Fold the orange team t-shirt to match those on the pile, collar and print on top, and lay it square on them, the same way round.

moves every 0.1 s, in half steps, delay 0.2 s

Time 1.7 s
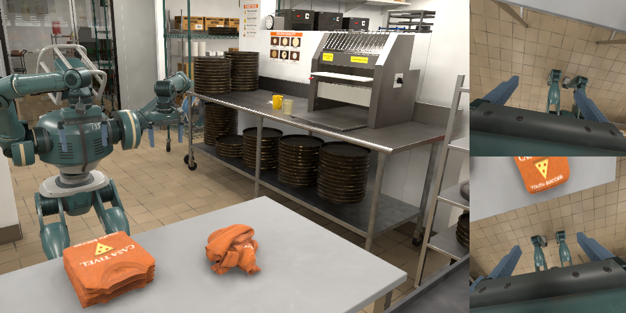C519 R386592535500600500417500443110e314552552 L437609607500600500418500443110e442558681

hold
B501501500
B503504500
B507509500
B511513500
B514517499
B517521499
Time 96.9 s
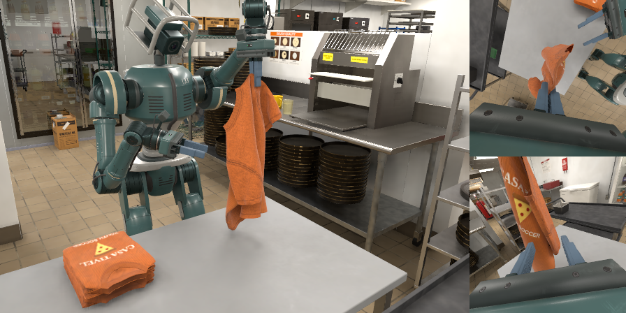C519 R483588522597522493493499400053e391631561 L519539534506599491426510567002e519509609

R508500496 L500500500498474503500
R508498496500504500500 L500498500499474502500
R507498498500506500500 L500500500499476502500
R506500499 L500500500499484502500
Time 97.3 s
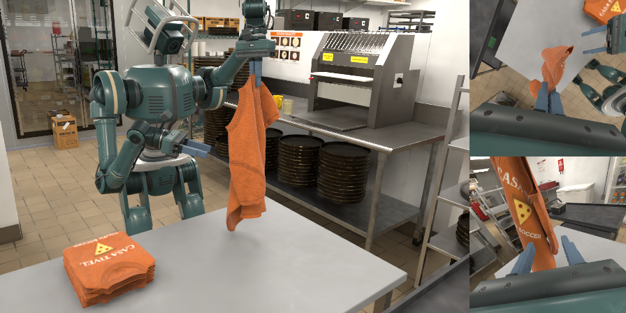C519 R485588521597523489489500401053e393631561 L519539534506599491414510551002e519509609

hold
hold
hold
hold
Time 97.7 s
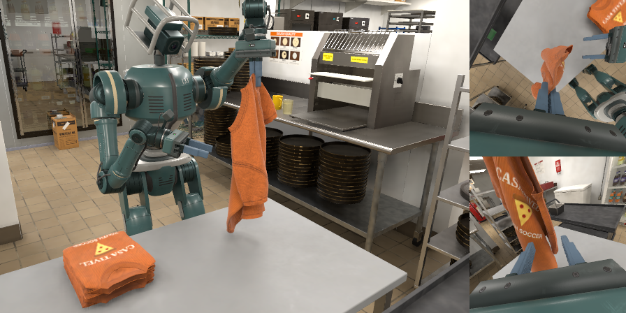C519 R486588521597523487487500401053e395631562 L519539534506599491410509542002e519509609

hold
hold
hold
hold
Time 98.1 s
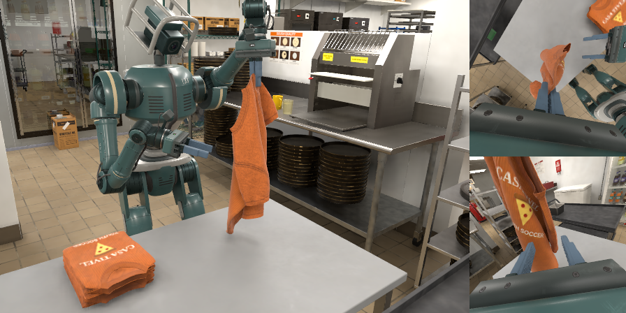C519 R486588521597523487487500401053e395631562 L519539534506599491410509543002e519509609

hold
hold
hold
hold
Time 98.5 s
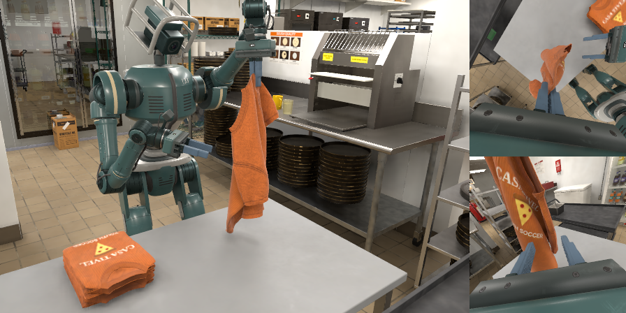C519 R486588521597523487487500401053e395631562 L519539534506599491410509543002e519509609

hold
hold
hold
hold
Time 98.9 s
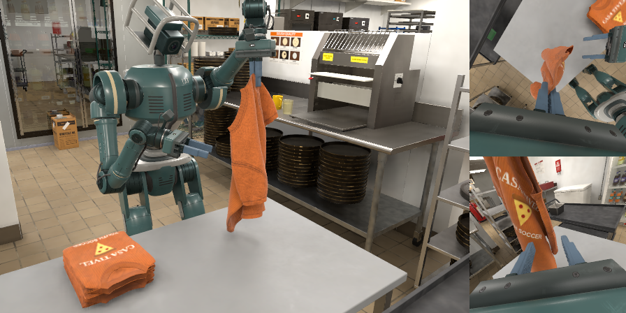C519 R486588521597523487487500401053e395631562 L519539534506599491410509543002e519509609

hold
hold
hold
hold
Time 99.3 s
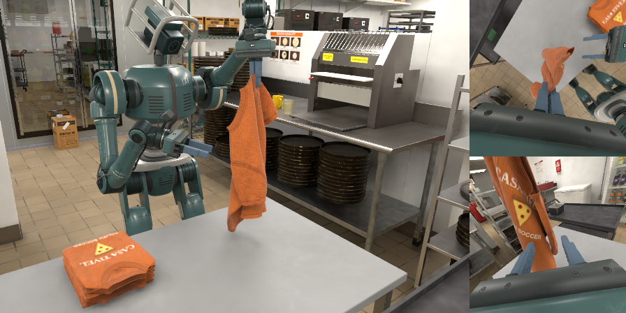C519 R486588521597523487487500401053e395631562 L519539534506599491410509543002e519509609

hold
hold
hold
hold
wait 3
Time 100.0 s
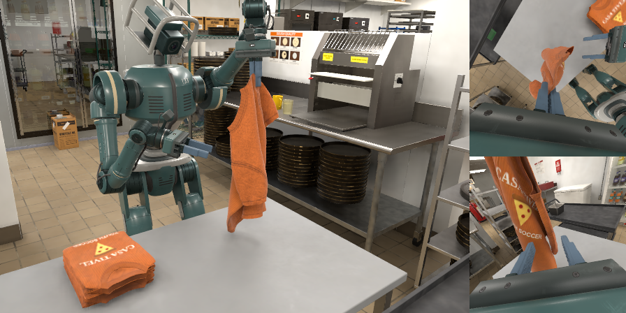C519 R486588521597523487487500401053e395631562 L519539534506599491410509543002e519509609

hold
hold
hold
hold
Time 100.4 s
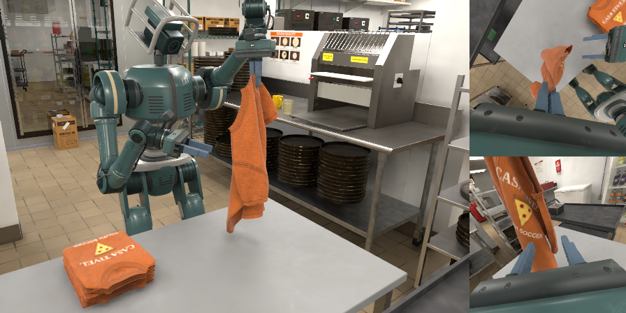C519 R486588521597523487487500401053e395631562 L519539534506599491410509543002e519509609

hold
hold
hold
hold
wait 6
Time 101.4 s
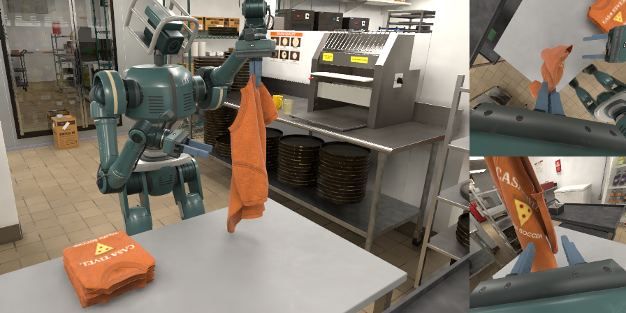C519 R486588521597523487487500401053e395631562 L519539534506599491410509543002e519509609

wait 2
R523500493502494501497
R544502486500486503496
R555502482500484503500 L500500500
R553504483499484502500
R549506492
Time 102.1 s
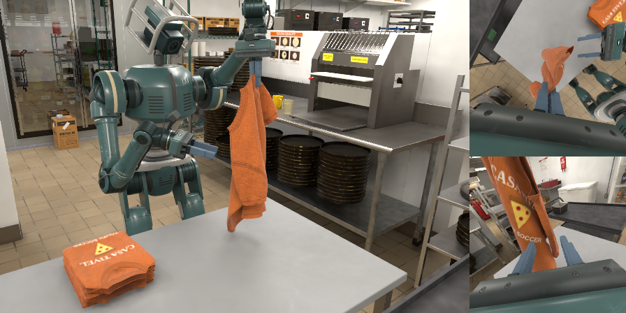C519 R492588519597524493493500400049e398629559 L519539534506599491410509543002e519509609

R542508497
R541510499
R541510499500500500497
R541510499
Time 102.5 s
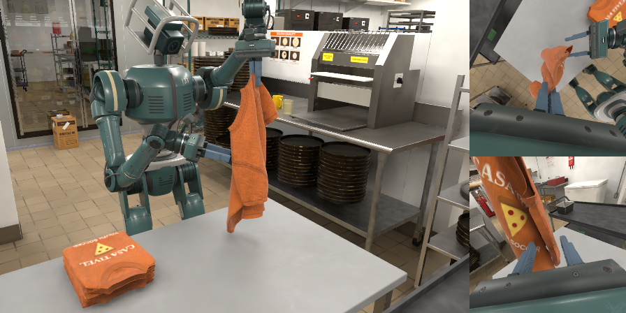C519 R502590518597524499499499400049e404626555 L519539534506599491410509543002e519509610

R537510501
R523506500
hold
R500500500
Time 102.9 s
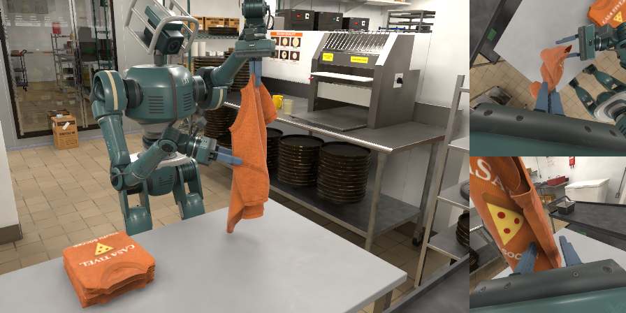C519 R510592518597524499499500400046e409624555 L519539534506599491410509543002e519509610

hold
hold
hold
hold
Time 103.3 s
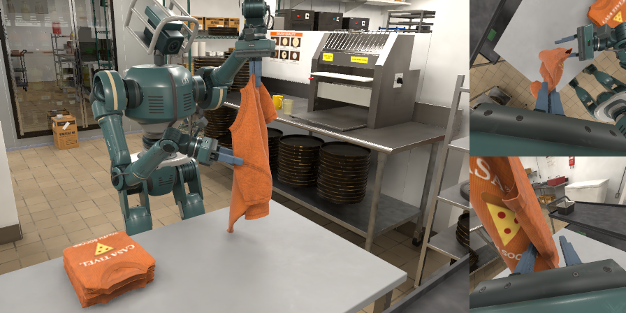C519 R511592517597524499499499400046e410624555 L519539534506599491410509543002e519509609

hold
hold
hold
hold
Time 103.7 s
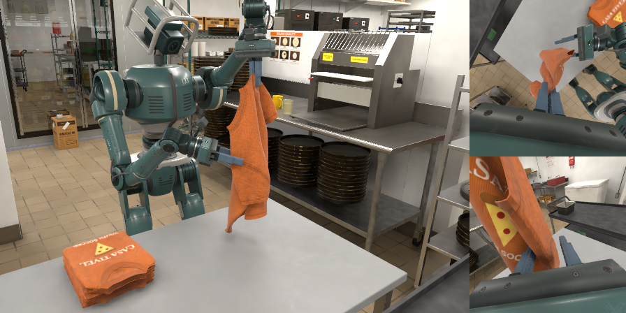C519 R511592517597524499499499400046e410624555 L519539534506599491410509543002e519509609

hold
hold
hold
hold
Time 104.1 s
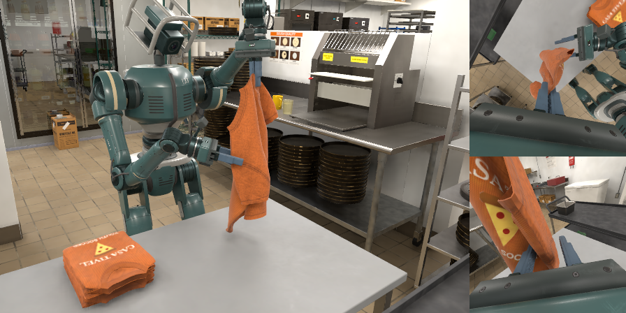C519 R511592517597524499499499400046e410624555 L519539534506599491410509543002e519509609

hold
hold
hold
hold
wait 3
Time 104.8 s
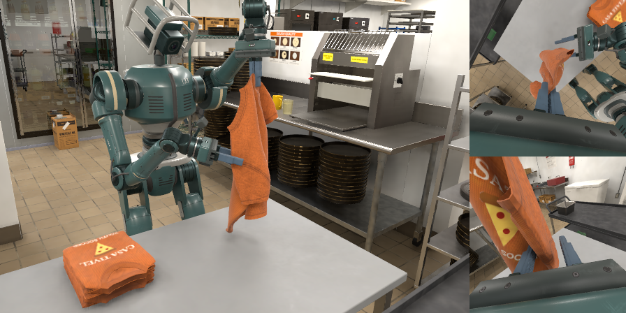C519 R511592517597524499499499400046e410624555 L519539534506599491410509543002e519509609

hold
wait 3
R500500500500500500460
R500500500500500500460
R500500500500500500460
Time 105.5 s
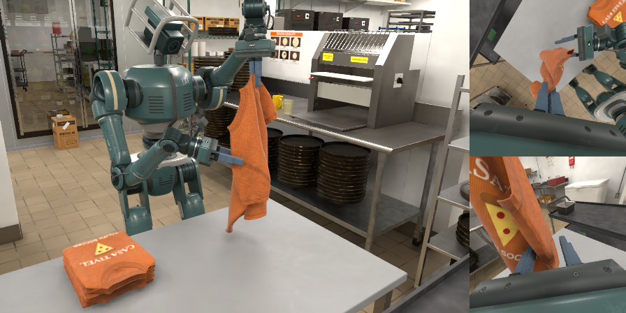C519 R511592517597524499499499400046e410624555 L519539534506599491410509543002e519509609

R500500500500500500466
hold
hold
hold
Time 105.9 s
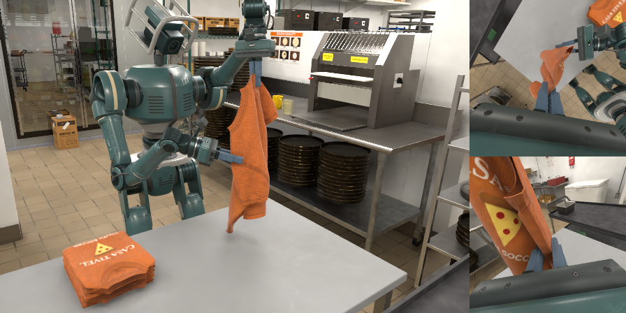C519 R511592517597524499499499400012e410624555 L519539534506599491410509543002e519509609

hold
hold
hold
hold
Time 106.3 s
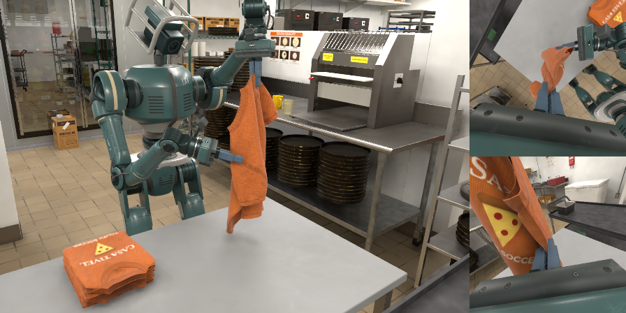C519 R511592517597524499499499400003e410624555 L519539534506599491410509543002e519509609

hold
hold
hold
R490488493494498508500 L510502500495506496500
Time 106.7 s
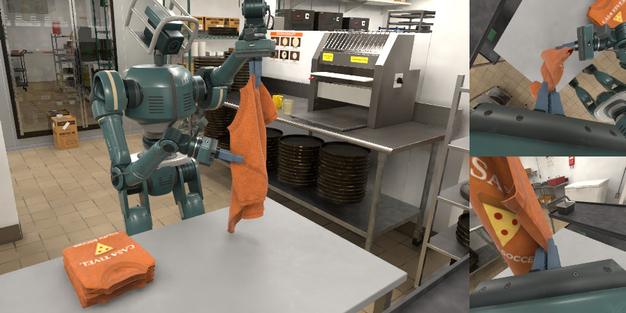C519 R511592517597524499499499400003e410624555 L519539534506599491410509543002e519509609

R482476484485496516500 L520504500492512491500
R479470479481496521500 L524504501490514490500
R479472479481496521500 L522504501490514490500e515490527
R477470480481496518500 L522504501490512490500
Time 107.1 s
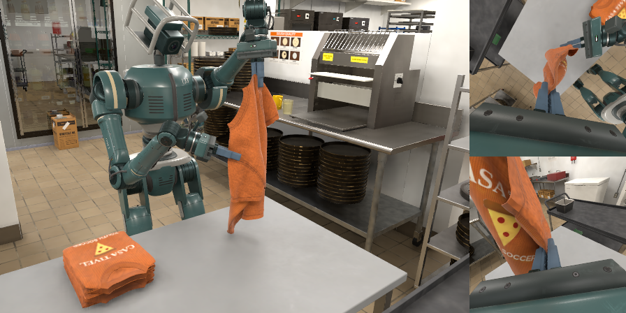C519 R508589515595532499501492400003e410622551 L521540534509599487413515547002e521508612

R477470480481494518500 L523504500489512489500
R479470479481494518500 L524504501489514489500
R479470479480496520500 L524504501490514490500
R483472482480498520500 L520504500491512488500
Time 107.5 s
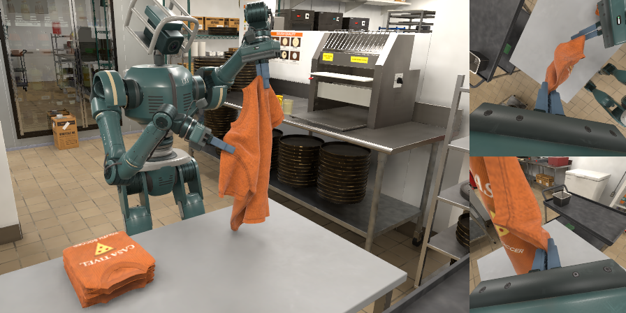C519 R503582511590544497506479402003e410614541 L526541534515596478420525554002e524507617

R487472485478500519500 L518504499491512488500
R490470487478502519500 L518506499491510488500
R491468485477502517500 L520506500491510488500
R491470485478502516500 L520506500491510488500
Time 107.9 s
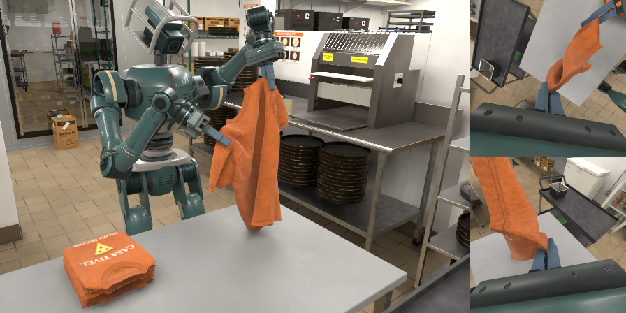C519 R500576507583555490511465407003e410605532 L531542534521593470427535559002e528507622

R491470485478502516500 L518504499493510490500
R491468485479502517500 L520504497493510490500
R489468484478502519500 L520506497491510488500
R488468486477500517500 L518506499491510488500
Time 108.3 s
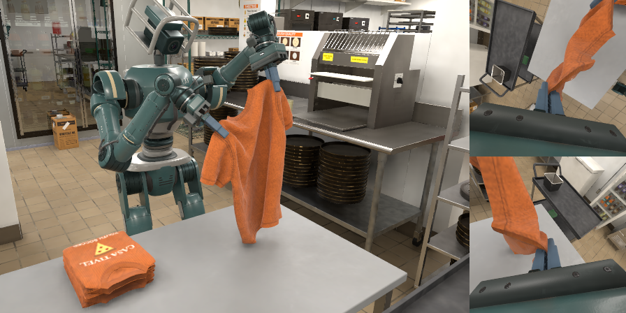C519 R498570504575562479515452413003e411596527 L535543534526589463435544562002e531508626

R490470487477500517500 L517506501491510488500e509500522
R493468487478502519500 L517506498491508488500e507500520
R496464489479504521500e506438482 L516506495490508487500e509502517
R499464492477504523500e500428480 L516506495490506487500
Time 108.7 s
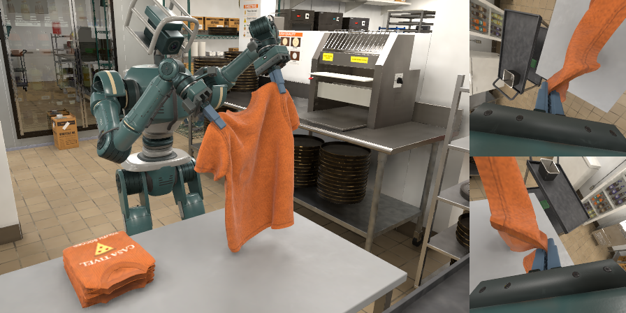C519 R496563501566567467522441422003e413587523 L539545533530584456444553563002e534509630

R497464490477504523500e501424483 L517506498490506487500
R496464489479504524500e500424487 L515508497490506487500
R496462489479504524500e499424492 L516508495489506489500
R497462490477504523500e502426497 L516506495489506489500
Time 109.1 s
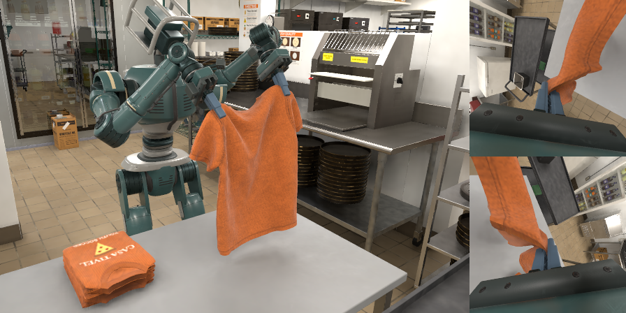C519 R495556499553571454530433432003e414572519 L542546533536578448452563561002e536509634

R499464492479502521500e500430500 L515506497491504488500
R499478494487502513500 L507504498495502494500
L501502498
R498500499
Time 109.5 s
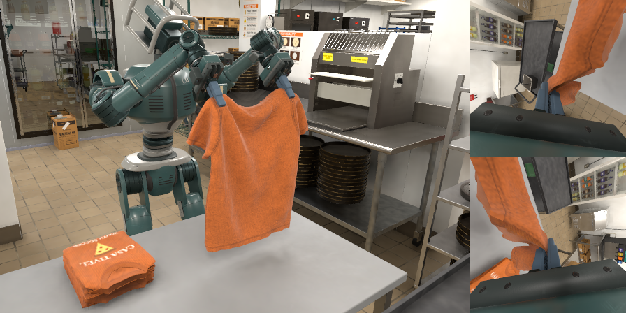C519 R495548497540571442540429442003e414556518 L545548532540571442460571558002e538510637

hold
hold
hold
hold
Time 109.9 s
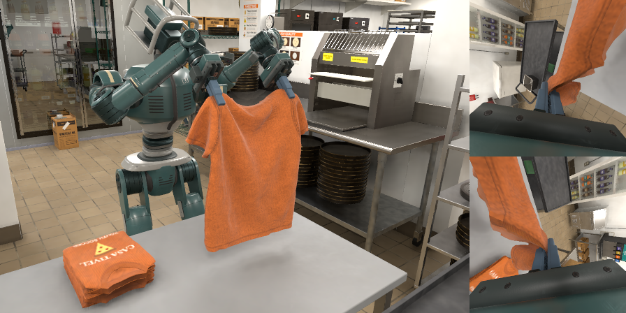C519 R495548497540571441540429441003e414555518 L545548531540571441460571558002e538510637

hold
hold
hold
hold
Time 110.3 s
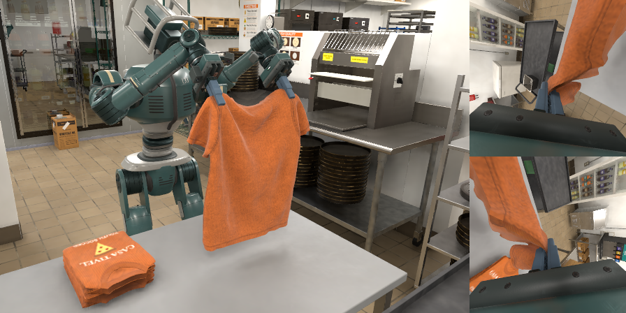C519 R495548497540571441540429441003e414555518 L545548531540571441460571558002e538510637

hold
hold
hold
hold
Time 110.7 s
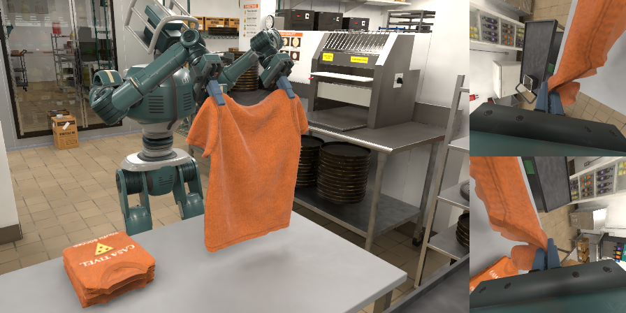C519 R495548497540571441540429441003e414555518 L545548531540571441460571558002e538510637

hold
hold
hold
hold
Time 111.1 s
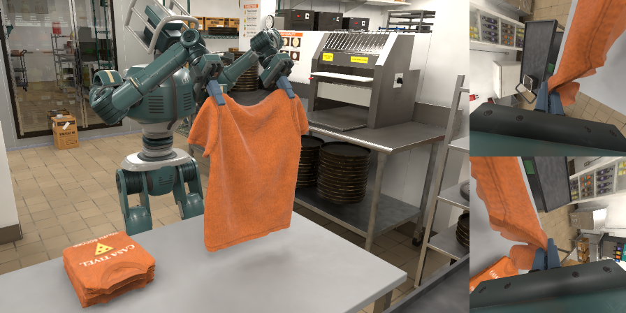C519 R495548497540571441540429441003e414555518 L545548531540571441460571558002e538510637

hold
hold
hold
hold
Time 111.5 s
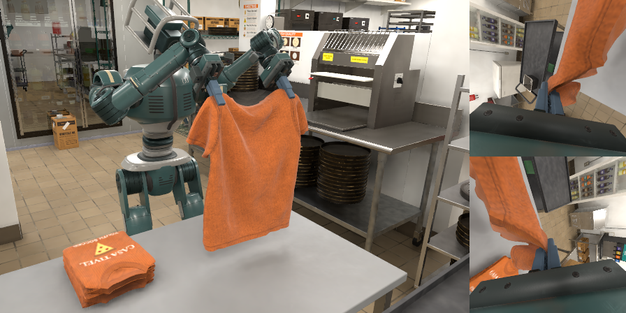C519 R495548497540571441540429441003e414555518 L545548531540571441460571558002e538510637

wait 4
B502501500
B510507500
B522516500
B532523500
B534524501
B528519501
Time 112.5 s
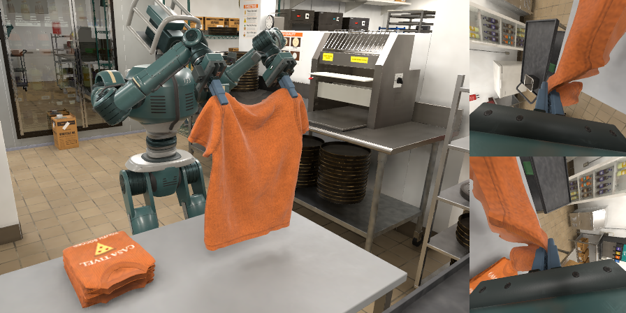C519 R498547495540570441539429442003e419555516 L549547530540570441460571558002e543510635

B516511500
hold
L493496502500500497500
hold
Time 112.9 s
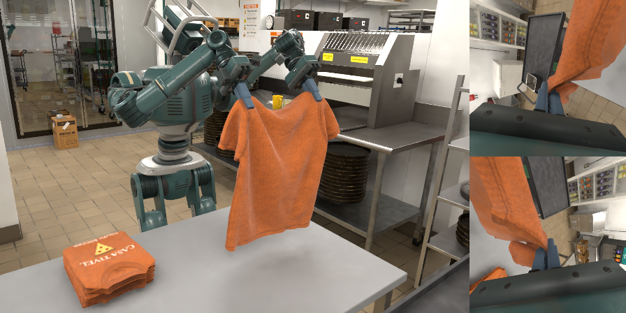C519 R514548489539571442540430441003e432555511 L565548524539571442459570558002e556510630

hold
hold
hold
hold
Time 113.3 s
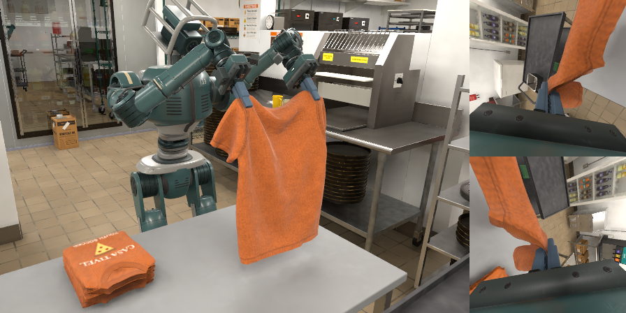C519 R512548490540571441540429442003e432555511 L563548525540570442460571558002e556510630

hold
hold
hold
hold
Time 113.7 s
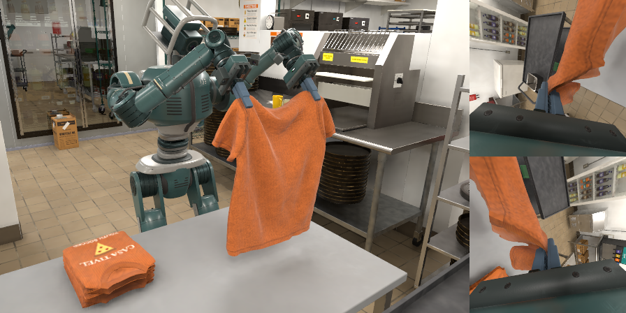C519 R513548490540571441540429441003e432555511 L563548525540571442460571558002e556510630

hold
hold
hold
hold
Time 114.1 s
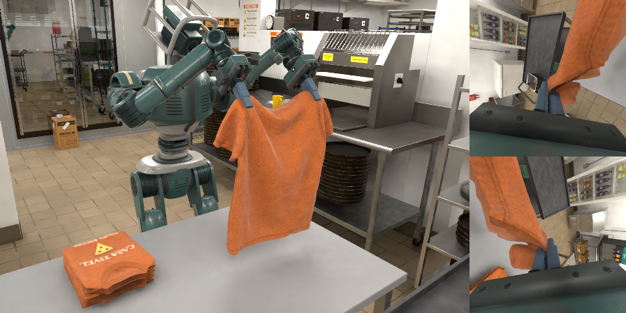C519 R513548490540571441540429441003e432555511 L563548525540571442460571558002e556510630

hold
hold
hold
hold
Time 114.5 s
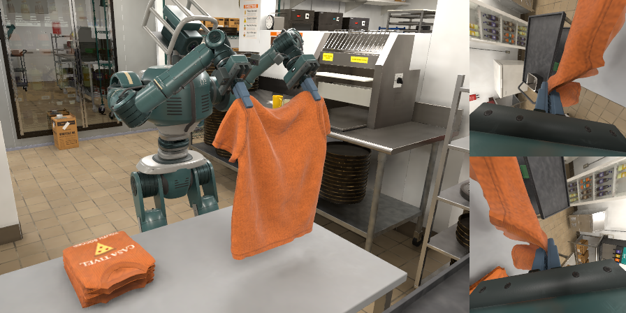C519 R513548490540571441540429441003e432555511 L563548525540571442460571558002e556510630

hold
hold
hold
hold
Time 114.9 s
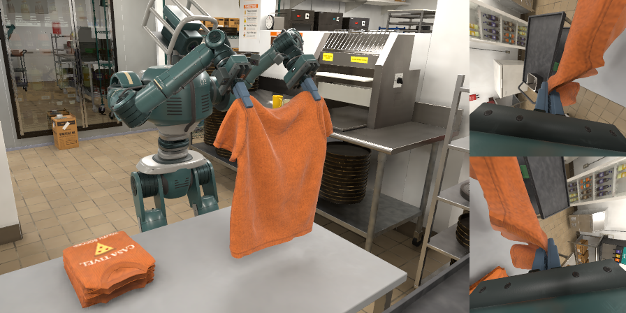C519 R513548490540571441540429441003e432555511 L563548525540571442460571558002e556510630

hold
hold
hold
hold
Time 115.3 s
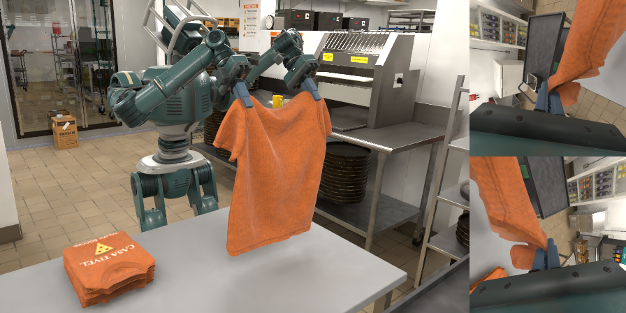C519 R513548490540571441540429441003e432555511 L563548525540571442460571558002e556510630

hold
hold
hold
hold
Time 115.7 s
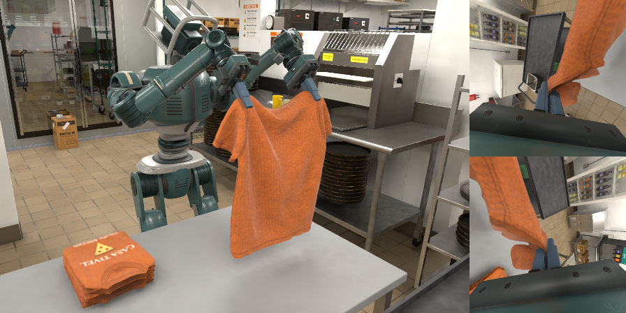C519 R513548490540571441540429441003e432555511 L563548525540571442460571558002e556510630

hold
hold
hold
hold
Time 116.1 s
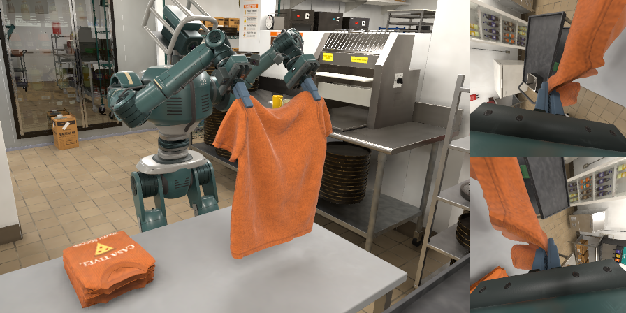C519 R513548490540571441540429441003e432555511 L563548525540571442460571558002e556510630

hold
hold
hold
hold
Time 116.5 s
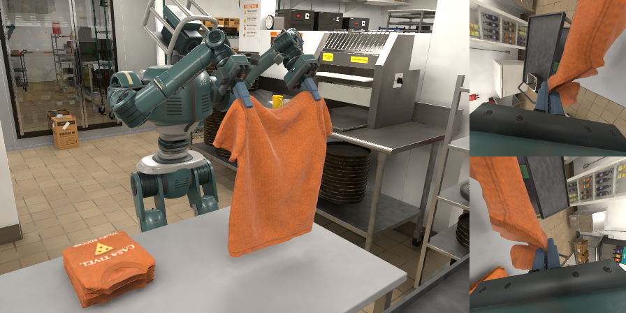C519 R513548490540571441540429441003e432555511 L563548525540571442460571558002e556510630

hold
hold
hold
hold
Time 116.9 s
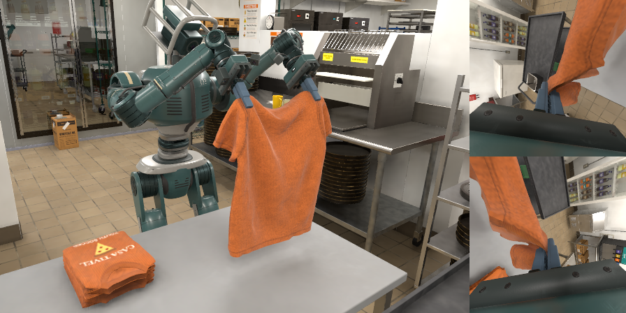C519 R513548490540571441540429441003e432555511 L563548525540571442460571558002e556510630

hold
hold
hold
hold
hold
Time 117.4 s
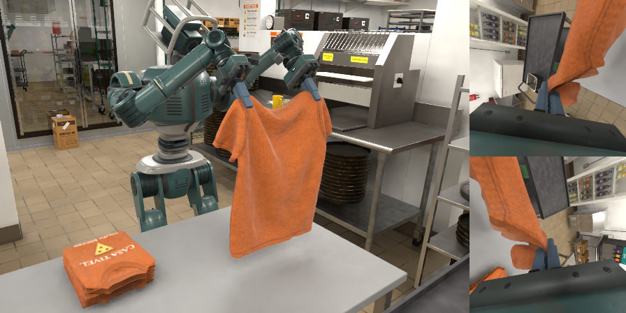C519 R513548490540571441540429441003e432555511 L563548525540571442460571558002e556510630

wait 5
R504502475494500495500e482494494 L506502476494500495500
R509504449488500493500e472496491 L511504450489500491500
R507504435485500491500e475502490 L512506436486500489500
R509504436486498489500 L512504439485500491500
R509504439486498489500 L514502443483502489500
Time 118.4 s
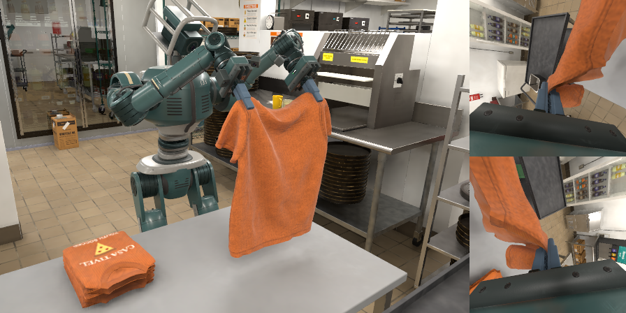C519 R514548485541567438538426445003e429554510 L565548520542567439462574555002e555511627

R509504439485500491500 L514504443486502489500
R509504439483500489500 L512504441486500489500
R511504440485500491500 L512504441485500491500e486512459
R518506448489500491500 L518506448486500492500
